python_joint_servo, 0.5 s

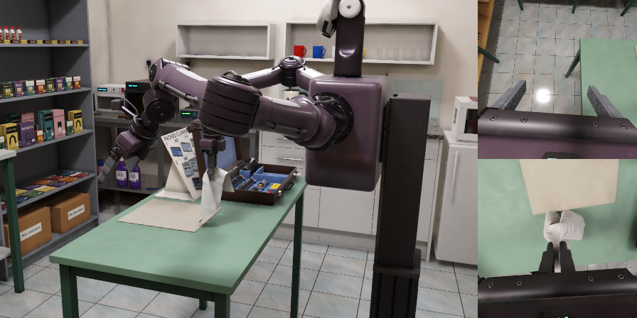R joints 111 39 -119 87 -75 17 -42, 540 -241 208, 0 0 -100, -1 -100 0, 8. L joints 125 70 -112 116 -70 -10 -46, 549 307 336, 57 0 -82, 0 -100 0, 104. Torso joints 799. Base. Camera -143 1285 650, 35 -91 -23, -93 -36 2
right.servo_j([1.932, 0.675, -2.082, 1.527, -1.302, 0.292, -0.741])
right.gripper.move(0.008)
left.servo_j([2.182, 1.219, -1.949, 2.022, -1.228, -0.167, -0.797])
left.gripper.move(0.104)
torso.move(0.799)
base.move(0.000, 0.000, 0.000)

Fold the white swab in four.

right.servo_j([1.925, 0.329, -2.090, 1.211, -1.311, 0.451, -0.685])
right.gripper.move(0.006)
left.servo_j([2.180, 1.220, -1.951, 2.023, -1.224, -0.169, -0.798])
torso.move(0.800)
